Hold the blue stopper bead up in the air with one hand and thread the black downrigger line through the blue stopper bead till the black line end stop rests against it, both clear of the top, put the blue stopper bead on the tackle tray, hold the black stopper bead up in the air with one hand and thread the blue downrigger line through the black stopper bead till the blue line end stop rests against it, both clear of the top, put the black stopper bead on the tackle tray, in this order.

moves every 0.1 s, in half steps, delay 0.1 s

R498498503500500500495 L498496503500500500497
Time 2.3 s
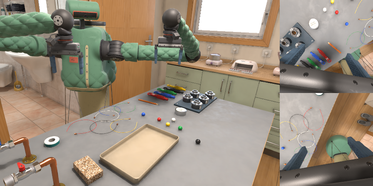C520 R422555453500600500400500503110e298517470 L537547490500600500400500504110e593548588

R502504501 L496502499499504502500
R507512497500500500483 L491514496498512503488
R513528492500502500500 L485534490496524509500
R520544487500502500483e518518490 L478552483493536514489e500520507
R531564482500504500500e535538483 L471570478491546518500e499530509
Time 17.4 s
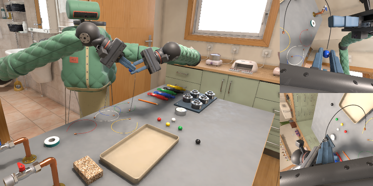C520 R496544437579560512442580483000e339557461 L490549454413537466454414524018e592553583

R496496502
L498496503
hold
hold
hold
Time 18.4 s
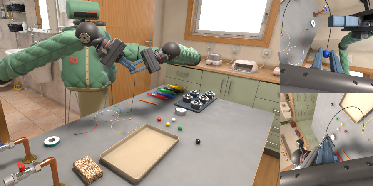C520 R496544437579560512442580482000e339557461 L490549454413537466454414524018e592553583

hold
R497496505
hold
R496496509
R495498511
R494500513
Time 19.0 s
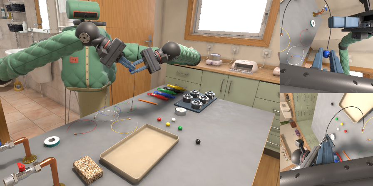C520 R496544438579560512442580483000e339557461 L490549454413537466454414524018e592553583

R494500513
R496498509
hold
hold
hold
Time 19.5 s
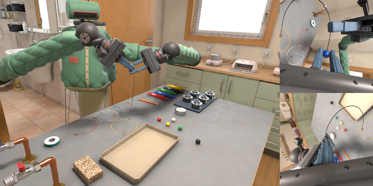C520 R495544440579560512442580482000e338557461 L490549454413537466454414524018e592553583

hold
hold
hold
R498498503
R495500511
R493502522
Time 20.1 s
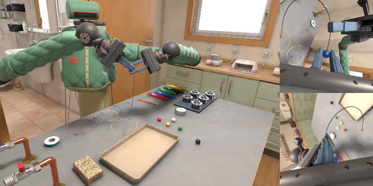C520 R495544440579560512442580483000e338558461 L490549454413537466454414524018e592553583

R491504525
R492504526
R492504526
R492504526
R491506525
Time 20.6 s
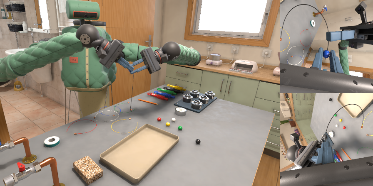C520 R494546445579560512442580483000e335559461 L490549454413537466454414524018e592553583

R492504523
R495502516
R496498507
hold
hold
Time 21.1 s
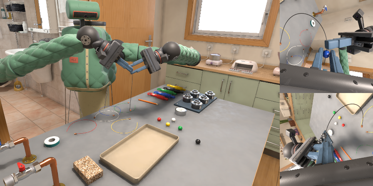C520 R493548449579560512442580483000e333560461 L490549454413537466454414524018e592553583

hold
hold
hold
hold
hold
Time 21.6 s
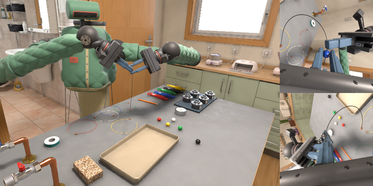C520 R493547449579560512442580483000e333560461 L490549454413537466454414524018e592553583

hold
hold
hold
hold
hold
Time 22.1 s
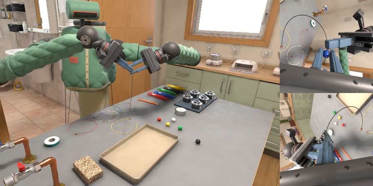C520 R493547449579560512442580483000e333560461 L490549454413537466454414524018e592553583

hold
hold
hold
hold
R498496503500500500513
hold
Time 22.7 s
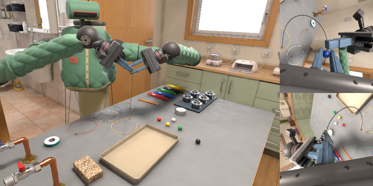C520 R493547449579560512442580483000e333560461 L490549454413537466454414524018e592553583

hold
hold
R496496502
R484486499
R468474498
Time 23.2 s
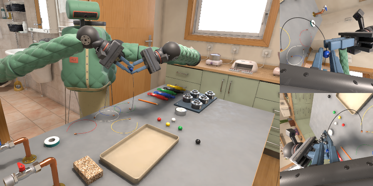C520 R493547449579560512442579483013e332559461 L490549454413537466454414524018e592553583

R458476516
R463488538
R474500554
R484508561
R500516548
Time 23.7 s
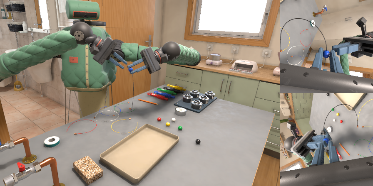C520 R485545457579560512442580483013e324559462 L490549454413537466454415524018e593553584

R517520528
R529522514
R527520506
R517512504 L498496503
hold
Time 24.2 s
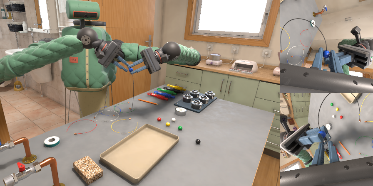C520 R490551462579560512442579483013e329561462 L490549454413537466454414524018e592553583

R498496503
hold
R499496502500500500497
R499496502500500500497
hold
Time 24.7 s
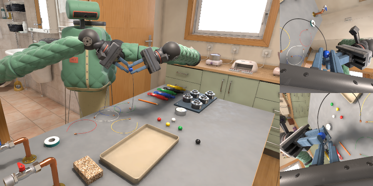C520 R490551462579560512442580483013e329561461 L490549454413537466454414524018e592553583

hold
R498498503500500500497
hold
R498498503500500500497
hold
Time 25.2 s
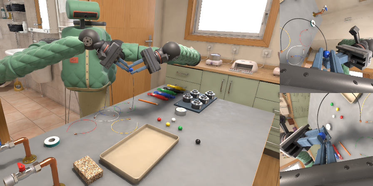C520 R490551462579560512442579483000e329561461 L490549454413537466454414524018e592553583

hold
R497496505498500499500 L497496501502500501500
R496498507496500499500 L499494497504500501500
R495498511494498498500 L502492494509498501500
R494500513492498497500 L501490491515498503500
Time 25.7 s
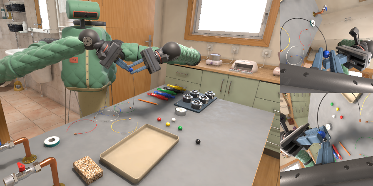C520 R490551463579560511442579481000e328561462 L490548453413537467455414522018e592551582

R495502516489496495500 L501490488523500505500
R492502519483496493500 L503486485532500509500
R490504522477496492500 L505484482541498510500
R491504525472494488500 L506482480547498512500
R490506527467492488500 L505480477549498513500e491444451
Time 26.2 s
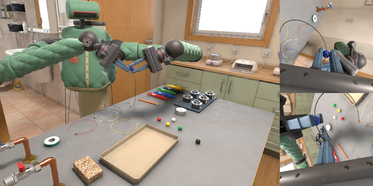C520 R489552467581558506446579469000e325562462 L491546449411539475460408500018e592543577

R488508528466492487500 L508480474544498513500e488448449
R486508532469494489500 L509478472535496509500
R486510532473494490500 L510474473523496505500
R486506532478494490500 L509472475511496502500
R486510532481494492500 L511472476503496499500
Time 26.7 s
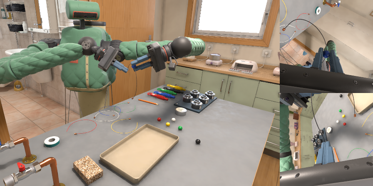C520 R486555473587550496457571445000e319565463 L494541442408538486468411467018e590531567

R486510529483494493500 L512470474497496498500
R485512526484494495500 L512468474493494496500
R485512526484494495500 L510466473492494494500
R485512526483494493500 L510466478492496494500
R485514526481494492500 L510464478486496493500
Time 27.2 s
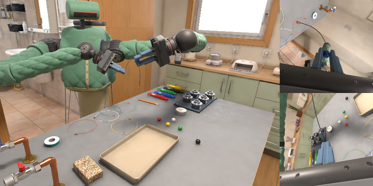C520 R483559481590543493465563431000e314571464 L498533434410539481468411468018e588524563

R486516524481496492500 L512460479481494490500
R487516523481496492500 L510458481473494487500
R487514520483496493500 L510460485467496485500
R488512514484496495500 L508466488468496486500
R491510513486496496500 L506470492474496488500
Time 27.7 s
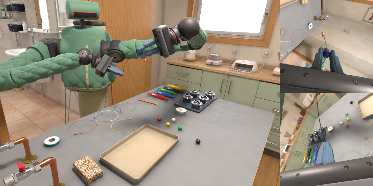C520 R480563486593536490471553420000e310578467 L501524428415543468459410487018e587522564

R494506508491498496500 L501478496482498491500
R497502505 L501484498489500495500
R496500502498500499500 L500492500494500498500
hold
R498498503
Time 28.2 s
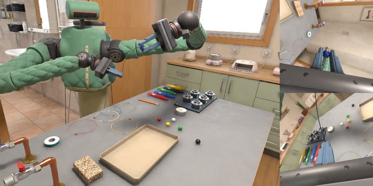C520 R479565487594533489473548417000e309580467 L502521426418543462455411497018e588522565

hold
R498496503500500500513
hold
hold
hold
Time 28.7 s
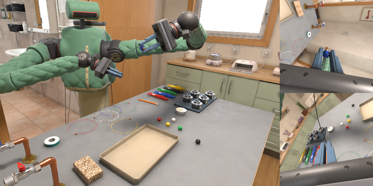C520 R479565487594533489473548417013e309580467 L502521427418543462455411497018e588522565

R496496502 L499498502499500497500
R481490511499500502500 L505512496499500487500
R462482521499500504508 L512534489500500474500
R455480525502500523500 L522560481504500457500
R457488522506500542506 L531580475507500442500e478448457
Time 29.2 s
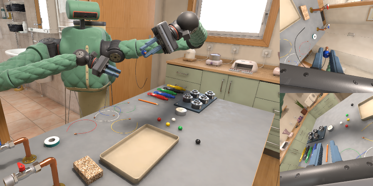C520 R473563490591539489470547417021e305573467 L505528424426556463440420497018e586518562

R468494515505500554500 L543596468513502434500
R483504508505500554503 L546602466518502433500
R491504503505498544500 L546600466521500432500
R493502503503498531500 L546600466519500431500
R493500503502500516500 L545598468516502432500
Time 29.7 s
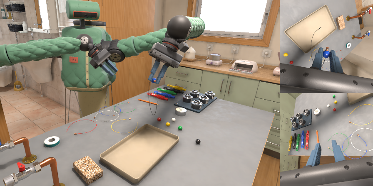C520 R469563492570571492454536419030e310545463 L515552415465590473408462491018e579503551

L543598471516502436500
L529596481517502456500
L512592493516502479500
L488588499514500493500
L467574500508500498500
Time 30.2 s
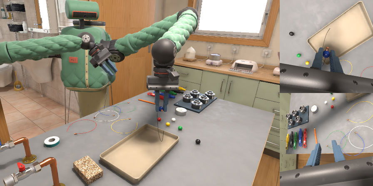C520 R468564492567574493453535419030e312541463 L522581409502599489400501490018e563490531

L446560495504500501500
L437548494
L438548492
L442552493
L451556491
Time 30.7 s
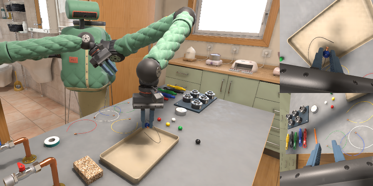C520 R468564492567574493453535419030e312541463 L507596407502600491400501490018e556491518

L461554491
L472550491
L485544490
L494534491
L499522497
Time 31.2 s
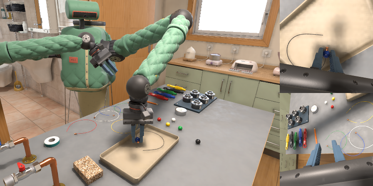C520 R468564492567574493453535419030e312541463 L501610404501600491400501490018e551495510

L499510502
hold
hold
hold
L499496502500500500513
hold
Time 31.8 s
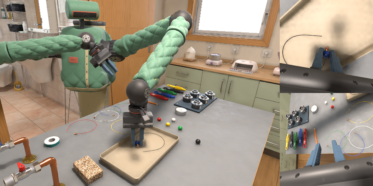C520 R468564492567574493453535419030e312541463 L501611404501600491400500490018e551495509

L499496502
hold
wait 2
R499498502504504501500 L499490502
R499502502509508501500 L499482502
R499504502511512502500 L499476502
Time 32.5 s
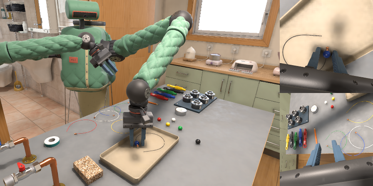C520 R468564492566574493451536421030e313541463 L502611404501600491400500490031e551495510

R499506502513516502500 L498472503
R502510501524528504500 L498466503
R503516499533540508497 L499462502500500500503
R504520498538548508500 L503462502500504500500
R504522498541554508500e519516496 L511462505499508502510
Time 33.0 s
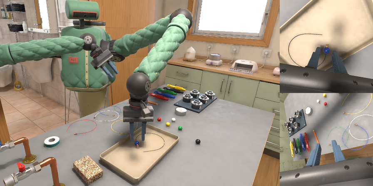C520 R469567492562578493432548445027e317544462 L502603404501600491400500491033e552492513

R503522499541556508500 L522464507498512503500e523520515
R503522499541558510500 L532466509497516505503
R504524501539558509500 L539476509497520505500
R503524499538558508497 L543484511494520506500
R501524498538560508500 L546490511494520506500
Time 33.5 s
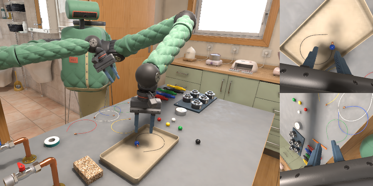C520 R471573491553584494415553498027e322546461 L508597405497599489400497503044e559495520

R504522498535560509500 L543492511494522506500
R504522498532562509500 L543494511495522504500
R503524499532562509500 L546496511495520504500
R503522499531562508500 L546496511494520506500
R503522499529564510497 L546496511494520506500
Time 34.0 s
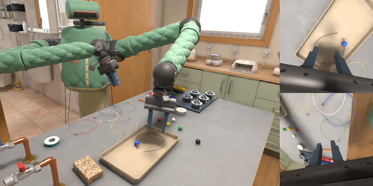C520 R472581490542590495431536563024e329551461 L522596408488598485403492524044e571505532

R503522499527564510500 L544496513494520506500
R501522498527566510496 L544496513494520506500
R501522498527566510500 L544496513492520504500
R503522499524566511500 L544494510492520504500
R504522498521566512500 L544494510492520504500
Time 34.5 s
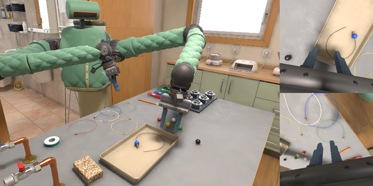C520 R473588489531595497478510597020e336553461 L534596410480596482410489542044e578513540

R503522499519564510500 L543496511492520504500
R503522499518566509500 L544496513491520503500
R503520499517566511497 L544496513491518503500
R503520499516570513500 L544496513491520503500
R504522498514570512500 L543498511491520503500
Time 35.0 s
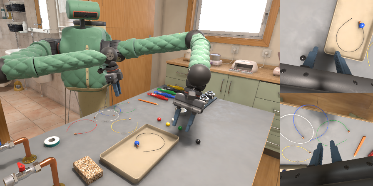C520 R474594488520598498537494593020e342556461 L546596412473594479419490558044e583521548

R504522498511568512500 L543500511491520503500
R502522497509568511500 L543502511491520503500
R503520499509568511500 L544504513491518503500
R503520499507568512497 L543508511491518503500
R503520499504566512500 L541508510489518502500
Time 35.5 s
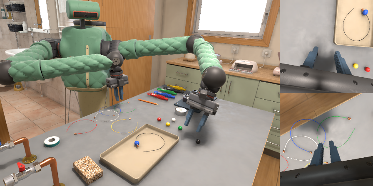C520 R475600487510599499581492558017e347557461 L557597414466591477430492571044e585526553

R501518498502560511500 L538508511489518502500
R500512500503544507500 L534508510489516502500e499504494
R500506500502528504500 L529508510491514503500e496494488
R499502502501516503500 L523504508493512503500e494492487
R499500502501512503500 L520502506494508501500
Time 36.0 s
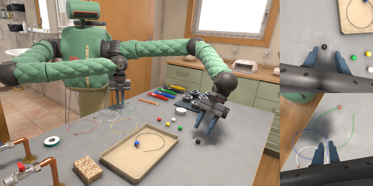C520 R476605487501600500599499514014e352559462 L568600416459587474443498582044e587529556

R499500502499510502500 L514504507496506499500
R499500502499508502500 L510502507497506501500
R499500502
R497498501500502500500 L501496503
hold
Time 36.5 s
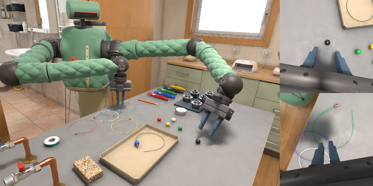C520 R477605487500600500600500507014e353559462 L571602417457586474447500585044e587530557

hold
hold
hold
R504514493 L484500495507494490497
R508530484 L468508486513488480500
R505534484 L458518480519484472500
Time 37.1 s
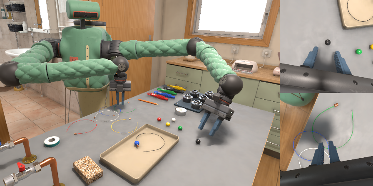C520 R477608485500600500600500507014e353560462 L569603416462589475445500583044e585526553

R502526494 L462532482519484472497
R500518500 L474536488512490482500
R499512502 L489536498
R501504503 L499524504
L499504504500500500500
